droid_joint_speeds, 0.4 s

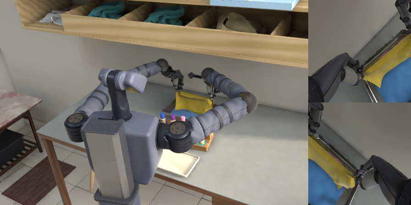R joints 104 52 -101 95 67 -68 59, 633 -282 128, 0 0 -100, 98 -18 0, 0, tips 16 34 123, 24 45 124, 6 42 123, -10 43 56, -22 41 51. L joints 95 0 -90 49 79 -60 25, 702 -74 126, -1 0 -100, -89 46 1, 0, tips 19 -39 123, 26 -51 125, 5 -39 121, -10 -43 56, -22 -42 51. Torso joints 574. Base. Camera -1021 -513 1128, 81 28 -52, 27 -96 -10

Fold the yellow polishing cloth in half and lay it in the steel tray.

[0.21, 0.08, 0.01, 0.27, 0.11, -0.22, 0.10, 1.00, 0.000, 0.000, 0.000, 0.000, 0.000, 0.000, 0.000, 0.000, 0.000, 0.000, 0.000, 0.000, 0.000, 0.000, 0.000, 0.15, 0.24, 0.03, 0.50, -0.02, -0.17, 0.27, 1.00, 0.000, 0.000, 0.000, 0.000, 0.000, 0.000, 0.000, 0.000, 0.000, 0.000, 0.000, 0.000, 0.000, 0.000, 0.000, -0.006, 0.000, 0.000, 0.000]
